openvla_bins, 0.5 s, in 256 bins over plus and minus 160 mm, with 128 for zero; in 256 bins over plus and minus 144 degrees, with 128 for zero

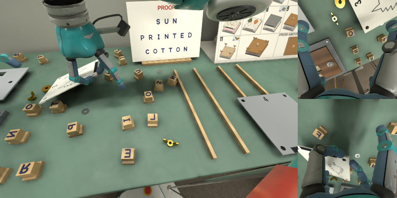R -136 -56 305, -3 63 78, -40 71 -58, 18, tips 0 -17 111, 77 0 121, 0 15 111, -77 0 121. L -344 -18 228, 23 66 72, 80 -54 25, 126, tips 0 89 112, 89 0 112, 0 -89 112, -89 0 112. Base. Head -30 50. Camera 1075, 0 -64 -77

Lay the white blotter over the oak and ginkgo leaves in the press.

128 128 128 128 128 128 8 128 128 128 128 128 128 128 128 128 128 128 128 152 74 181 126 136 130 255 128 128 128 128 128 128 128 128 128 128 128 128 128 128 128 128 128
